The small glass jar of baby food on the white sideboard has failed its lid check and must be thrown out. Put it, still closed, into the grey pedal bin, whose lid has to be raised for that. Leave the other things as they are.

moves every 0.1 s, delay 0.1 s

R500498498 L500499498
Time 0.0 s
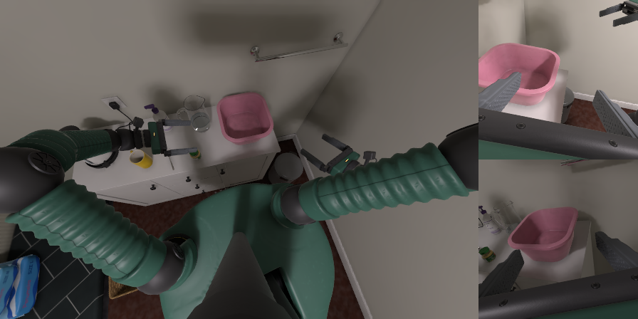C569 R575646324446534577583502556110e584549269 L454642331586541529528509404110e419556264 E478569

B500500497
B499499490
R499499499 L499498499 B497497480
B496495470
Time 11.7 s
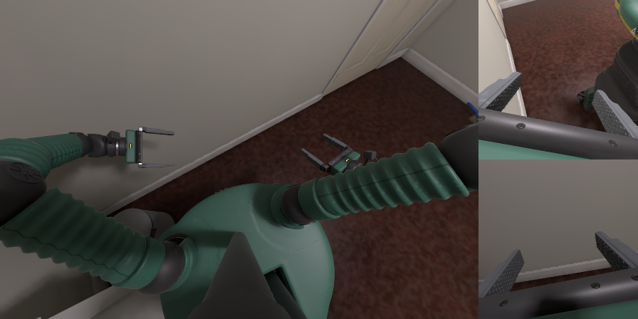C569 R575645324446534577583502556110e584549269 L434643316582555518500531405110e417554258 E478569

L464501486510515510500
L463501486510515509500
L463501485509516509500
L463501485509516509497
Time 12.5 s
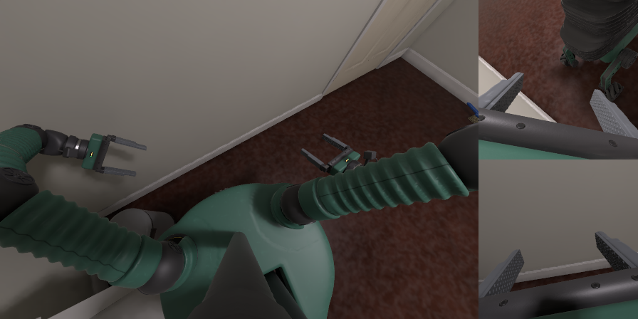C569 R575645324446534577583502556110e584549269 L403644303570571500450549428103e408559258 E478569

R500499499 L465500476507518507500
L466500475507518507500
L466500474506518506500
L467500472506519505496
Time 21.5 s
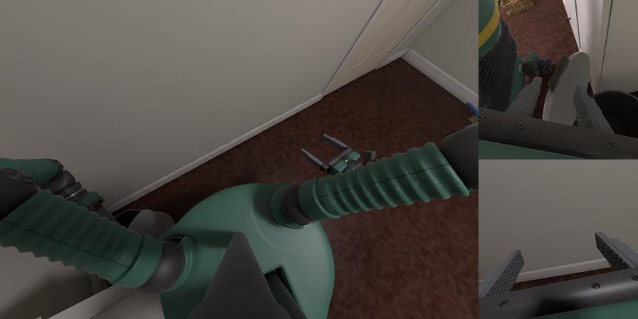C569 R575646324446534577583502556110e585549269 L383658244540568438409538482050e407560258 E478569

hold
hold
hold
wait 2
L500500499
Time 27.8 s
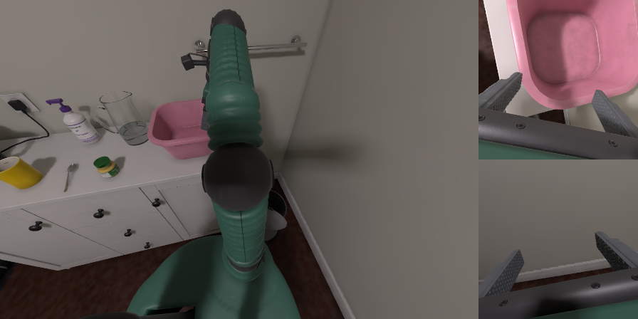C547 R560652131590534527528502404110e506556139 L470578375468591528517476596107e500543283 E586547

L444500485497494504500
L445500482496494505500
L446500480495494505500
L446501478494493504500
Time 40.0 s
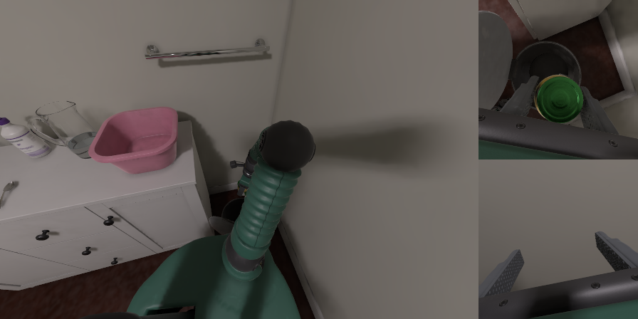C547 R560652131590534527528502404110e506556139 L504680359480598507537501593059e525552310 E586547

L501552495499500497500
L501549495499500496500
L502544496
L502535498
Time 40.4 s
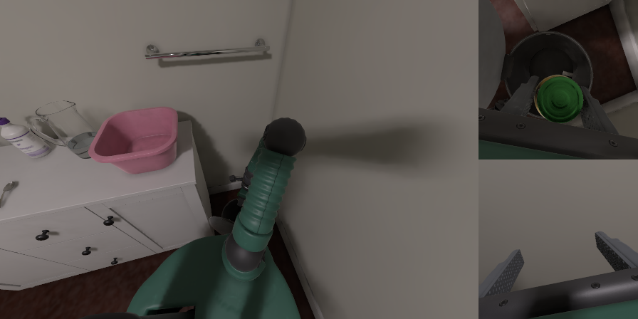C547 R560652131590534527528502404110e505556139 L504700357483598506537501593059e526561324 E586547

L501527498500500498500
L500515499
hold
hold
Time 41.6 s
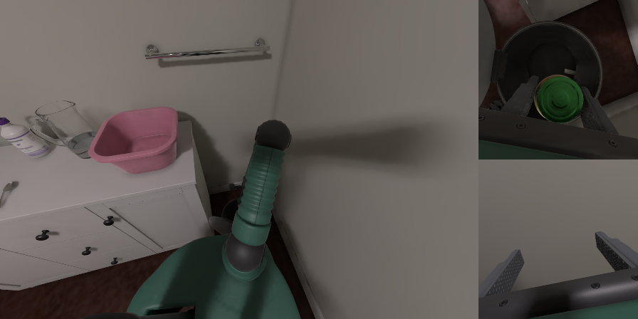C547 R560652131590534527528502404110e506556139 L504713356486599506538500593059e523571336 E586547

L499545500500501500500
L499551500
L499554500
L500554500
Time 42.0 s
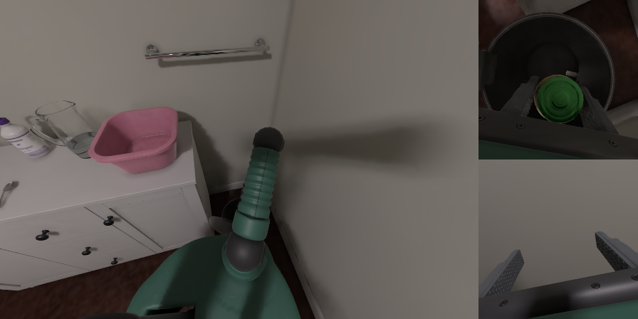C547 R560652131590534527528502404110e506556139 L504730356485599505538501592059e523585346 E586547

L500554500e499556518
L500555500e498557514
L500555500e499558509
Re500499500 L500554499e498556505
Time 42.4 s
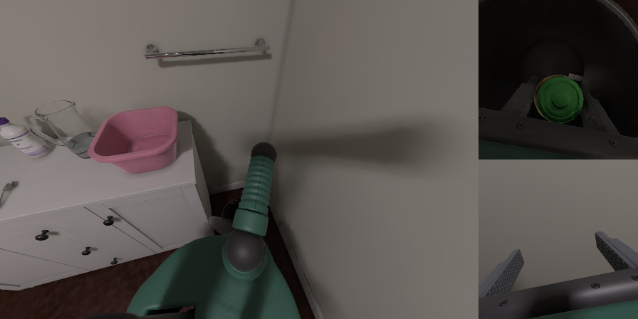C548 R560652131590534527528502404110e506556139 L504754356486599505538501592059e523609354 E586547

L500554499e498556500
L500554500e497555496
L500554500e499555491
L500552500e498554487
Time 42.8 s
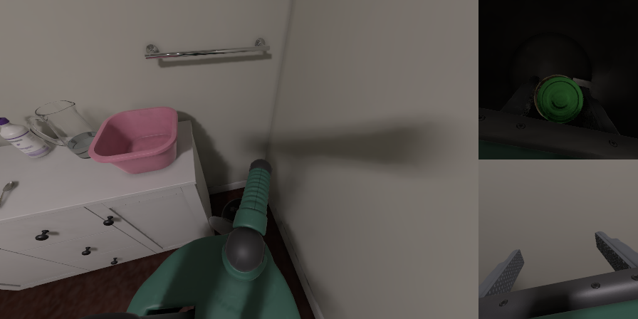C548 R560652131590534527528502404110e506556139 L503778356486599505538501592059e523633354 E586547

L500549500e499551483
L500544500e499547481
L500536500e499539481
L500528501e498531483
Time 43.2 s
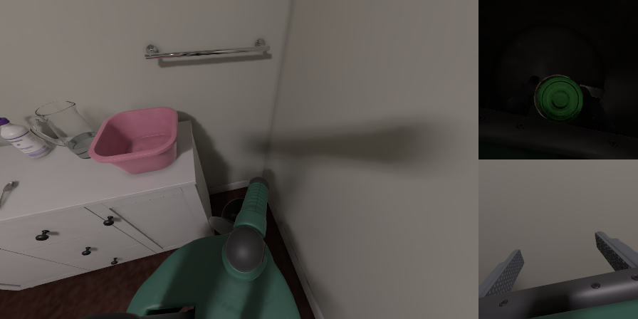C548 R560652131590534527528502404110e506556139 L503802356486599505538501592059e522659345 E586547

L500521501e498524485
L500516500e499519488
L500508500e500510493
L500501500e500503498
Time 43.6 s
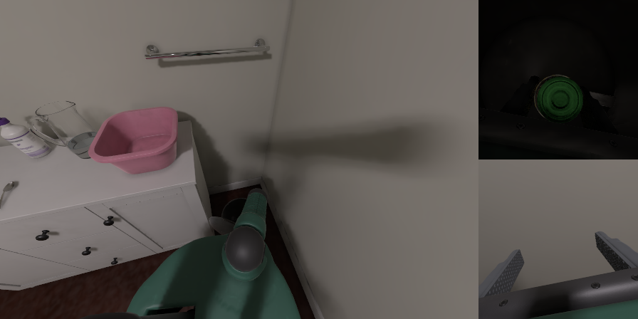C548 R560652131590534527528502404110e506556139 L503811356486599506538500592059e521667341 E586547

Le500499500
hold
hold
hold
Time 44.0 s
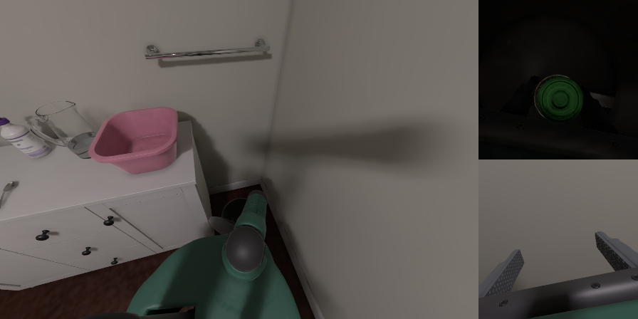C548 R560652131590534527528502404110e506556139 L503812356486599506538500592059e521668340 E586547

L500499500
L500501500
L500503500
L500503500
L500503500
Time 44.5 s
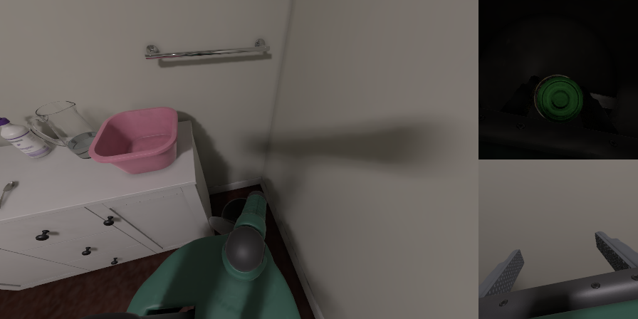C548 R560652131590534527528502404110e506556139 L503813356486599506538500592059e520669339 E586547

L500503500
L500503500
L500502500
L500503500
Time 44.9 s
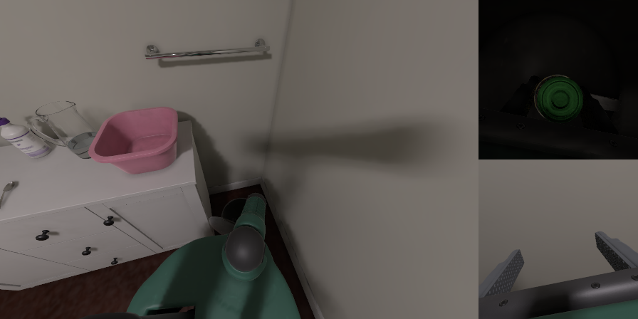C547 R560652131590534527528502404110e506556139 L503815356486599506538500592059e520671338 E586547

L500498500
hold
hold
hold
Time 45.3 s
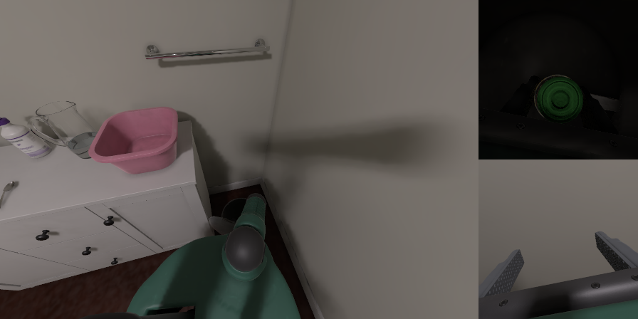C548 R560652131590534527528502404110e506556139 L503815356486599506538500592059e520671338 E586547

hold
hold
L500499500500500500522
hold
L500499500
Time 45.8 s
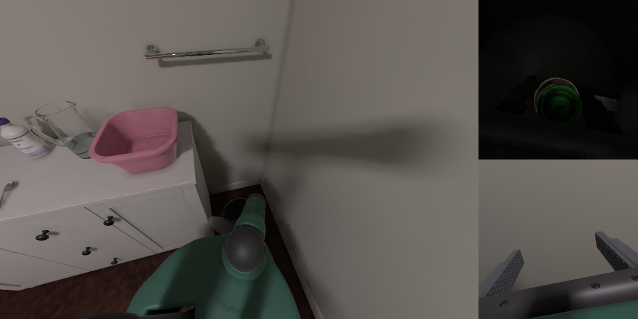C547 R560652131590534527528502404110e506556139 L503815356486599506538500592075e520671338 E586547

hold
L500498500
L500492500
L500485500
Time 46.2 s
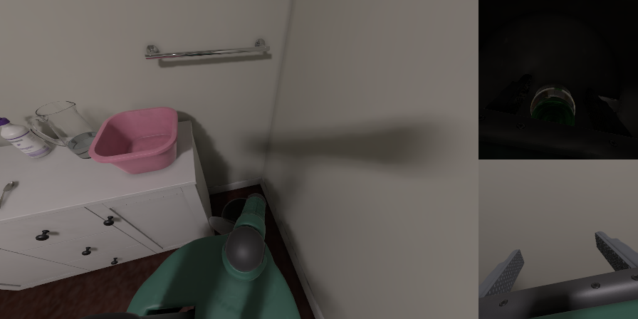C547 R560652131590534527528502404110e506556139 L503814356486599506538500592081e520670339 E586547

L500477500
L500471500500500501500
L500460500
L500451500
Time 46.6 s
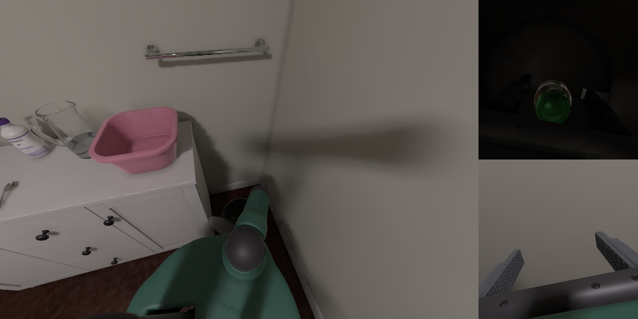C547 R560652131590534527528502404110e506556139 L503805356485599506538500592081e524662343 E586547

L500445500
L500443500
L501443500
L501443500
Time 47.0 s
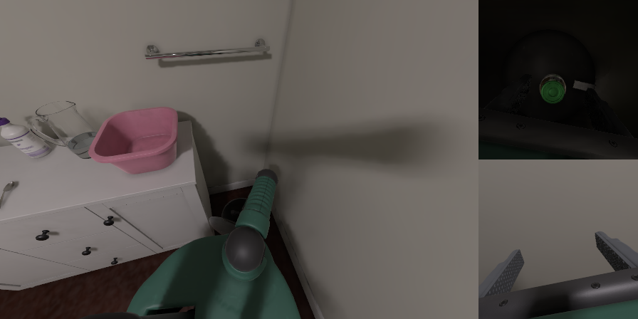C547 R560652131590534527528502404110e505556139 L504782356485599507538500592081e530641350 E586547

L500442500
L500442500
L500442500
L500442500
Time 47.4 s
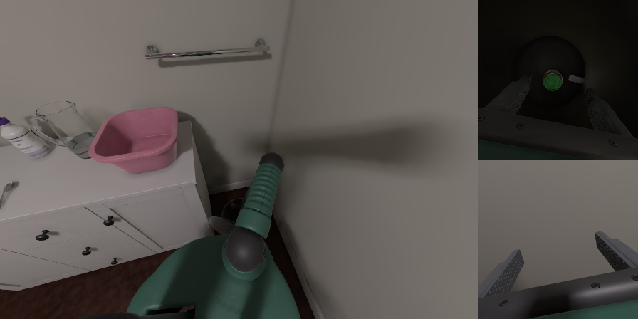C547 R560652131590534527528502404110e505556139 L504758356485599507538500592081e532618352 E586547

L500442500
L500442500
L500442500
L500442500
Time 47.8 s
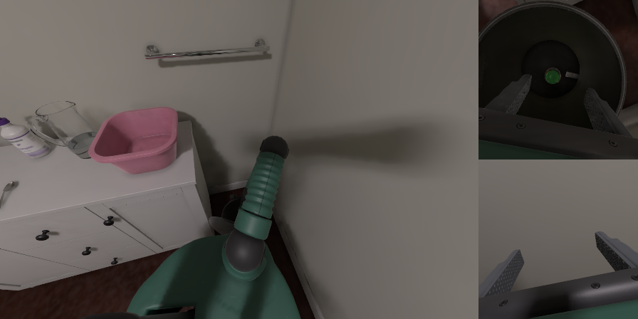C547 R560652131590534527528502404110e505556139 L504734356485599506538500592081e530593348 E586547

L500442499
L499443498499500500497
L496443494495499500500e468451464
L493443489491499500494e462457462
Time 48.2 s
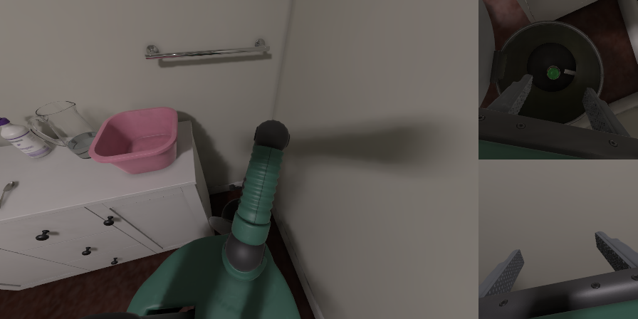C547 R560652131590534527528502404110e505556139 L504711355485599506538500592078e522570336 E586547

L492443486488499499500e464464461
L491444484487499499491e471471461
L490444482486499499500
L489445480485499499489
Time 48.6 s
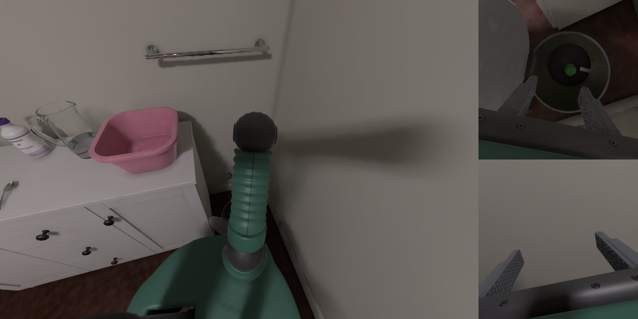C547 R560652131590534527528502404110e506556139 L501688349486599490537514592063e509554319 E586547

L488446477483499499500
L487449473482498499500
L487458471481498498500
L487469470481498498500
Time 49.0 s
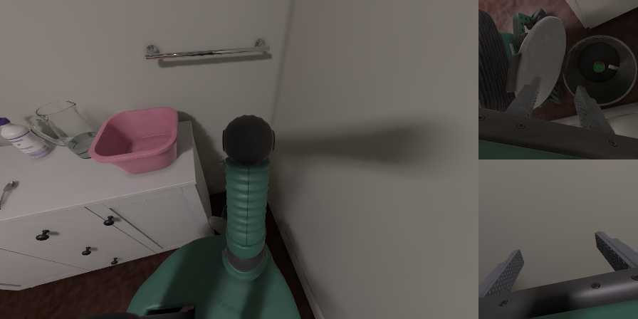C547 R560652131590534527528502404110e506556139 L496667339488594468536534587052e504548306 E586547

L489482471484499499500
L491493475487499499497
L495498484
L498499494496500500500
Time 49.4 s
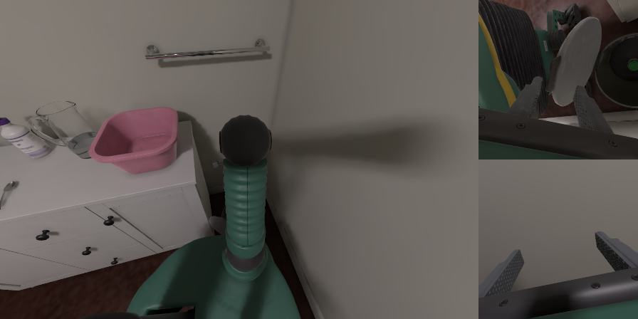C547 R560652131590534527528502404110e506556139 L492661328491586450535550579049e503548306 E586547

hold
hold
hold
hold
L497508494
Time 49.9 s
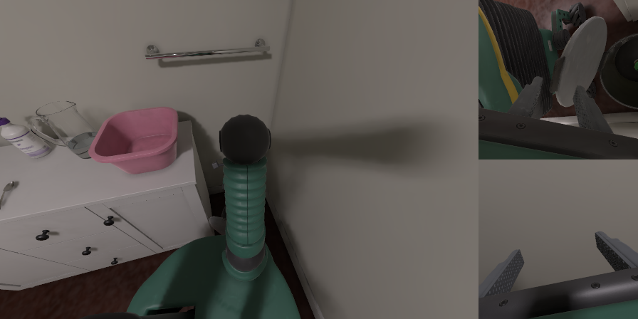C547 R560652131590534527528502404110e506556139 L491661327490585448536551578049e503548307 E586547

L494518488500499500500
L494523485
L496523485501499500500
L497521486
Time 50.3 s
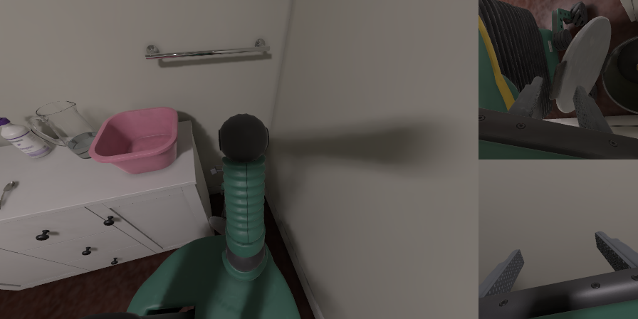C547 R560652131590534527528502404110e506556139 L490667323491585448535552578049e502549309 E586547

L498518488
L498514491
L500510495500499500500
L504506505501496499500
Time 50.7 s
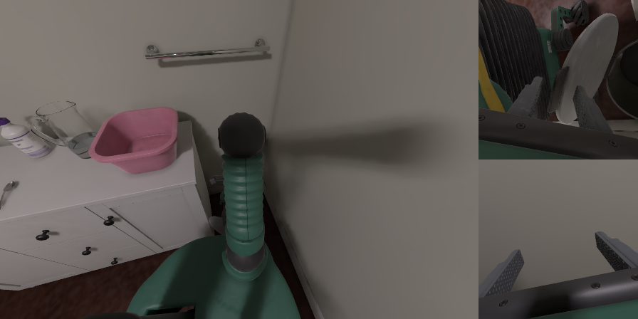C547 R560652131590534527528502404110e506556139 L489676318491585448534551579049e501551313 E586547

L508503516501492499500
L513502527501487498500
L517504534501484498500
L519508538502482498500
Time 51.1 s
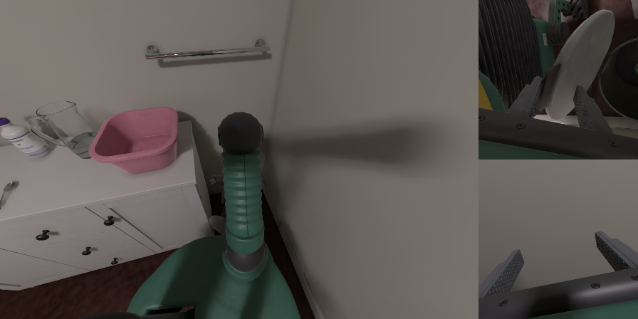C547 R560652131590534527528502404110e506556139 L492677324498586448526550582050e501553318 E586547

L520511540501481497500
L520514541500480497500
L520518543500481497500
L521523544499481497500
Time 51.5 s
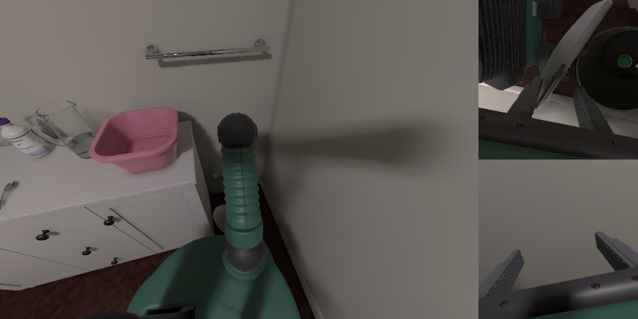C547 R560652131590534527528502404110e506556139 L501683342516585451502550587049e498563331 E586547

L521527543499481497511
L521530540498481496500
L521534536498481496519
L519535532497481496500
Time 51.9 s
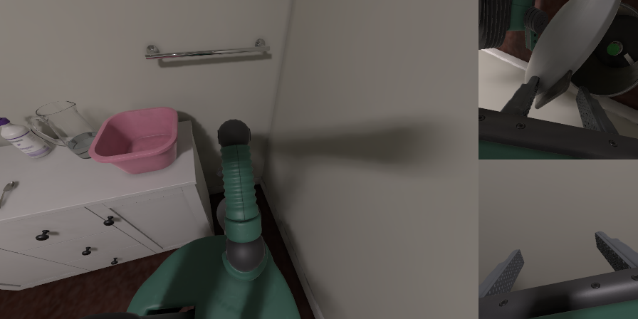C547 R560652131590534527528502404110e506556139 L508692358531583454484553584060e496574341 E586547

L518536528497481496510
L517537525496481496500
L515537523495481496505
L513535520495483496500
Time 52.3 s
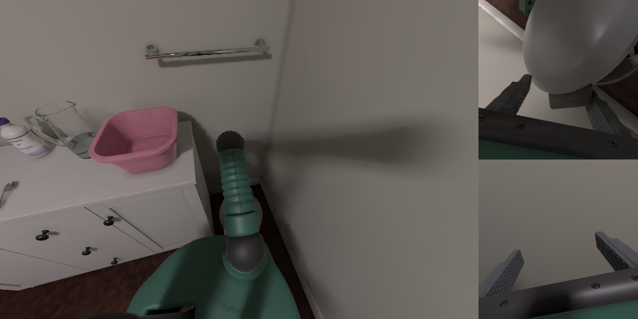C548 R560652131590534527528502404110e506556139 L516708370547578459466559573081e492592351 E586547

L511532517495485496500
L508529514496487496500
L506525511496488497500
L504520508497491498500
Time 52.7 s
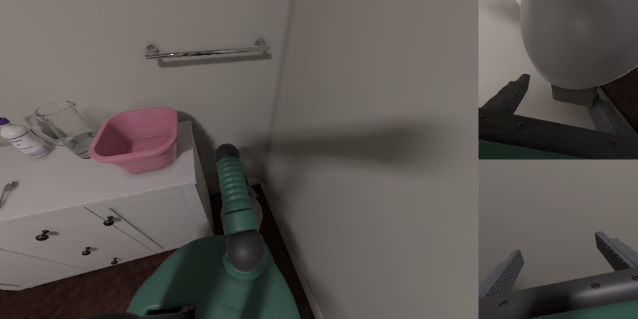C548 R560652131590534527528502404110e506556138 L521723378561571465454568558086e488614355 E586547

L502516506497493498500
L501512504498494498500
L501509502499496499500
L501506501499497500500
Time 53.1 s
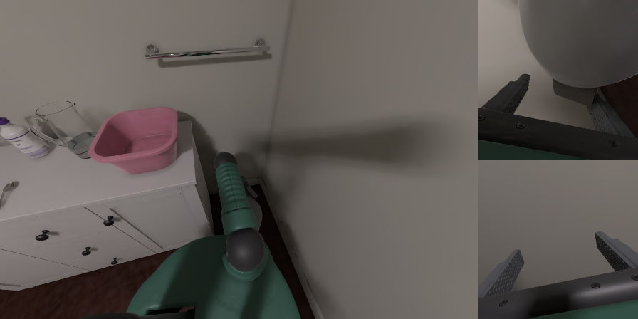C548 R560652131590534527528502404110e506556138 L522730380566568468451571550085e486622355 E586547

L501505500499497500500
L500504500
L500503499500499499500
L500502499499499499500
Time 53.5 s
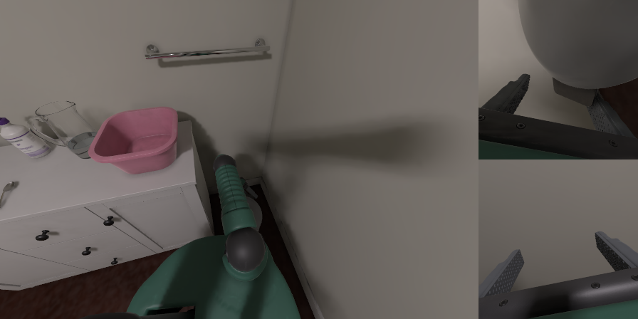C548 R560652131590534527528502404110e506556138 L522733381567567469450572548086e486624355 E586547

L500502500
L500501500500498500500
L500501499500498500500
L500501499
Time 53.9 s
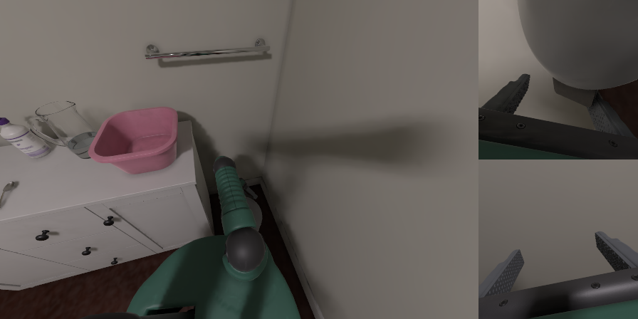C548 R560652131590534527528502404110e506556138 L522734381568566469450573546086e485627355 E586547

L500502499499499500500
L501502500
L500503500499499499500
L500503500499498499500
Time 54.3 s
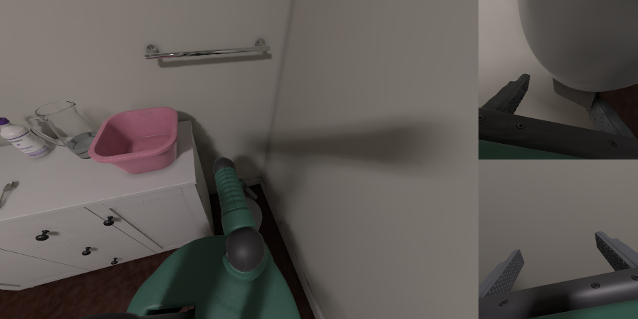C548 R560652131590534527528502404110e506556138 L522736381569566470449574545086e485629354 E586547

L500505499499498499500
L500509500500498500500
L500512500
L500508500500499500500
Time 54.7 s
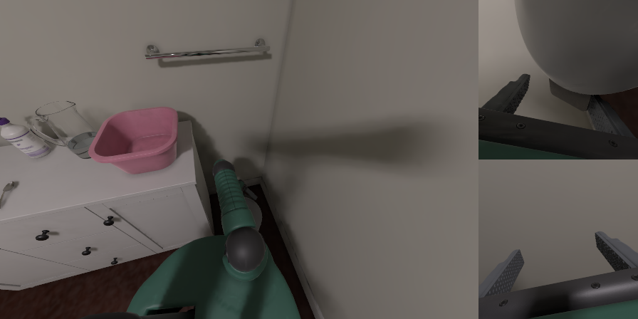C548 R560652131590534527528502404110e506556139 L522739381570565471449575542085e484634354 E586547

L500502500
hold
hold
L494491502500500500500
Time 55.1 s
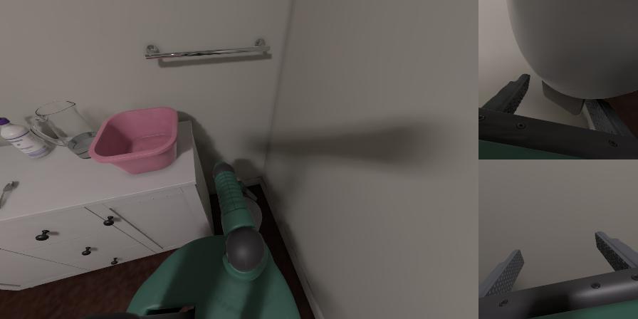C548 R560652131590534527528502404110e506556139 L522741381571565471449575542085e484635354 E586547

L487483505
L480474508
L477467510
L479459512
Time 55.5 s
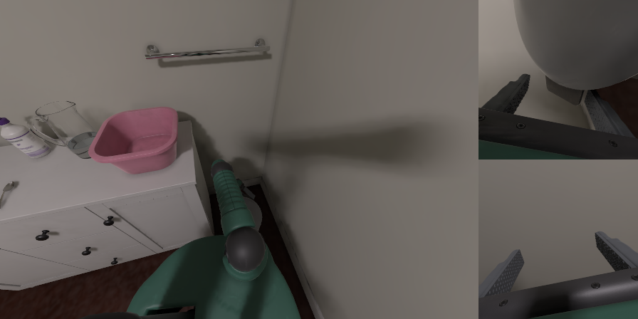C548 R560652131590534527528502404110e506556139 L516733383571565471449575542085e481629353 E586547

L484452513
L493448512
L501447510
L509448508
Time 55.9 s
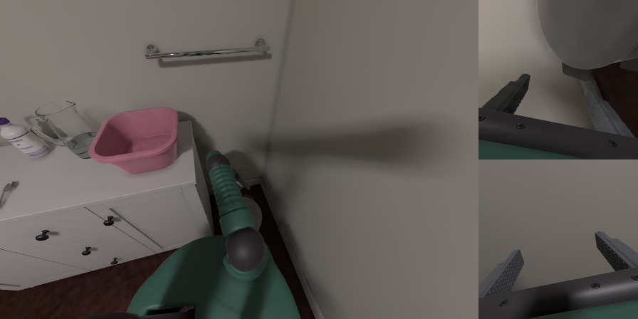C548 R560652131590534527528502404110e506556139 L511714389571565472448575542085e480614353 E586547

L514452506
L517459504
L516465503
L513473502
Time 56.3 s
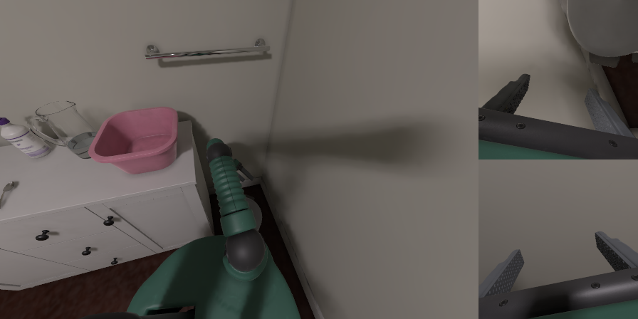C548 R560652131590534527528502404110e506556139 L515697391570565471448575542085e483603352 E586547

L510479502
L506488501
hold
hold
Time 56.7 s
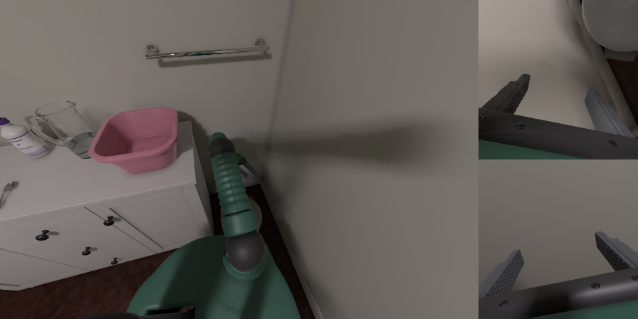C548 R560652131590534527528502404110e506556139 L519689392571565471448575542085e485597351 E586547

hold
hold
hold
hold
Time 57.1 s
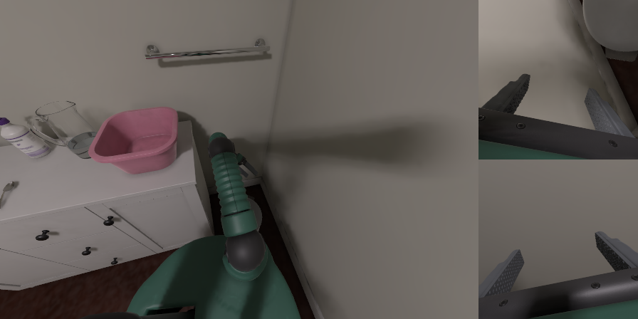C548 R560652131590534527528502404110e506556139 L519689392571565471449575542085e485597351 E586547

hold
hold
hold
hold
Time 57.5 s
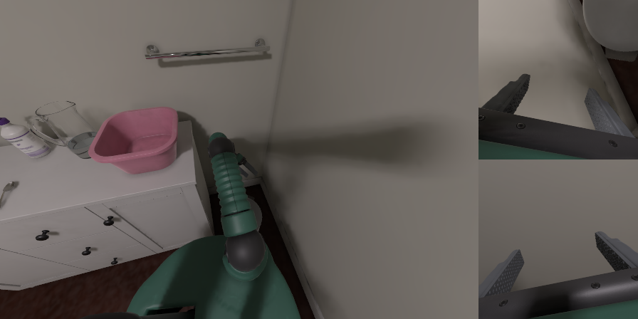C548 R560652131590534527528502404110e506556139 L519689392571564471449575542085e485597351 E586547

done
